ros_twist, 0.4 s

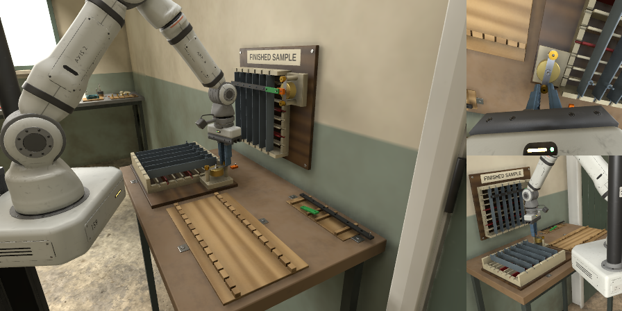R 476 275 75, 0 0 -100, -70 71 0, 14. Base. Camera 493 -622 423, 1 94 -34, 100 -2 -3

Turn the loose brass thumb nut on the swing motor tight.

twist: {linear: {x: -0.001, y: 0.000, z: -0.001}, angular: {x: 0.00, y: 0.00, z: 1.51}}
gripper: {position: 0.029}
cmd_vel: {linear: {x: 0.000, y: 0.000}, angular: {z: 0.000}}
